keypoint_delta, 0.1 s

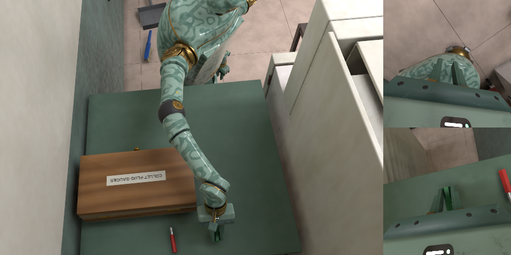R 58 1184 266, 5 87 -49, -100 0 -10, 18. L 137 1767 1380, 0 100 1, 68 1 -73, 24. Base. Camera 2086, -2 87 50, 100 2 0

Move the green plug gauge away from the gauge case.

R512492542480501500516501504 L500500500 B500500500
